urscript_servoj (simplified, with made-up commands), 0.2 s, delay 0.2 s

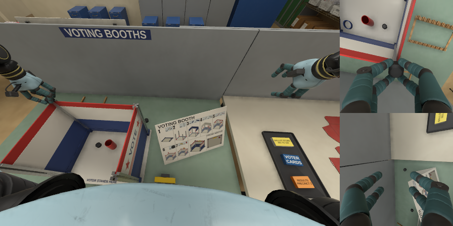R joints 109 89 -93 119 -102 79 32, 487 -396 479, 52 -7 -85, -85 0 -52, 56, tips 19 -37 131, 19 36 131, -19 36 131, -19 -36 131. L joints 78 77 -73 60 85 -93 -93, 444 613 365, 0 0 -100, -23 97 0, 8, tips 20 11 131, 19 -14 130, -19 -11 130, -19 10 130. Torso joints 812. Base. Camera 124 6 780, 55 4 -83, 7 -100 0
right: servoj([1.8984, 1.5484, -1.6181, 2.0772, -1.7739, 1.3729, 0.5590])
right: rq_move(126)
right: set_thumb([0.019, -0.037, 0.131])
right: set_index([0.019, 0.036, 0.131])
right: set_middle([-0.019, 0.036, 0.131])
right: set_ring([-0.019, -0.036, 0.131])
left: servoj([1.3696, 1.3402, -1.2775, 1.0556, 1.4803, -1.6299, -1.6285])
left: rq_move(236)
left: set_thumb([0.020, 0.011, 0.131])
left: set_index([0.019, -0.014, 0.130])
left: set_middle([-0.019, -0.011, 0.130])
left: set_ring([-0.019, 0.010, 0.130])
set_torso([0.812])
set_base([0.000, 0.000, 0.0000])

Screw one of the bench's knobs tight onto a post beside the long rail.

right: servoj([1.8993, 1.5485, -1.6172, 2.0768, -1.7730, 1.3740, 0.5583])
right: rq_move(125)
right: set_index([0.019, 0.037, 0.131])
right: set_middle([-0.019, 0.037, 0.131])
right: set_ring([-0.019, -0.037, 0.131])
left: servoj([1.3894, 1.3419, -1.3021, 1.0545, 1.4874, -1.6286, -2.6247])
left: rq_move(255)
left: set_thumb([0.018, -0.001, 0.125])
left: set_index([0.020, 0.005, 0.121])
left: set_middle([-0.018, 0.005, 0.123])
left: set_ring([-0.018, -0.005, 0.123])
set_base([0.000, 0.000, 0.0002])
